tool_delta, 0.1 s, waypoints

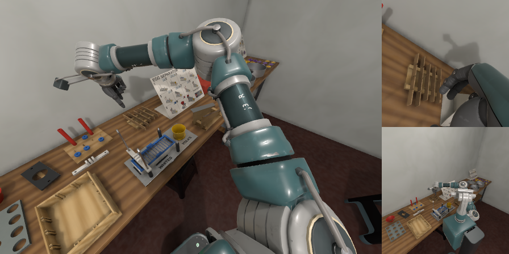R -303 310 464, 15 98 13, -55 -2 83, 47, tips 15 16 125, 24 78 125, 6 78 125, -10 40 66, -22 39 60. Base. Head -35 45. Camera 625, 0 71 70, 100 0 0

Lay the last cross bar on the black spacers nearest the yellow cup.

R492528504497498470499t500500500i500500500m500500500r500500500l500500500 B500499500 E503500
